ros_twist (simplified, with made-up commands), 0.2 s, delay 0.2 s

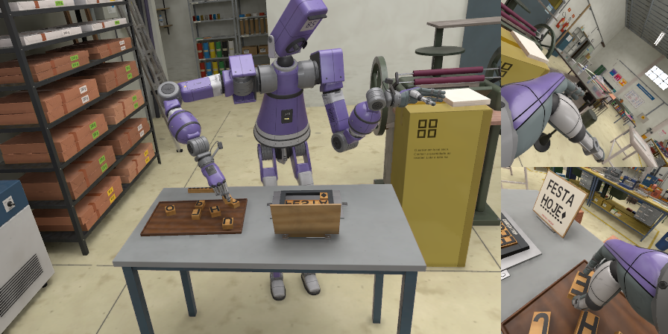R 390 -323 100, -5 25 -97, 98 20 0, 28, tips 14 16 124, 15 75 126, 7 44 63, -10 42 56. L 389 509 387, 71 69 -14, 69 -72 -6, 96, tips 15 12 123, 21 -106 124, 4 -106 125, -13 -107 122. Base. Camera 1723 -324 820, -91 7 -42, 12 99 -9

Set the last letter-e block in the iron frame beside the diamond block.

right_twist: {linear: {x: 0.036, y: 0.227, z: 0.000}, angular: {x: 0.01, y: -0.03, z: -0.22}}
right_gripper: {position: 0.014}
right_thumb: {thumb_x: 0.000, thumb_y: 0.000, thumb_z: 0.000}
right_index: {index_x: 0.000, index_y: 0.000, index_z: 0.000}
right_middle: {middle_x: 0.000, middle_y: 0.000, middle_z: 0.000}
right_ring: {ring_x: 0.000, ring_y: 0.000, ring_z: 0.000}
left_twist: {linear: {x: 0.000, y: 0.000, z: 0.000}, angular: {x: 0.00, y: 0.00, z: 0.00}}
left_gripper: {position: 0.096}
left_thumb: {thumb_x: 0.000, thumb_y: 0.000, thumb_z: 0.000}
left_index: {index_x: 0.000, index_y: 0.000, index_z: 0.000}
left_middle: {middle_x: 0.000, middle_y: 0.000, middle_z: 0.000}
left_ring: {ring_x: 0.000, ring_y: 0.000, ring_z: 0.000}
cmd_vel: {linear: {x: 0.000, y: 0.000}, angular: {z: 0.00}}
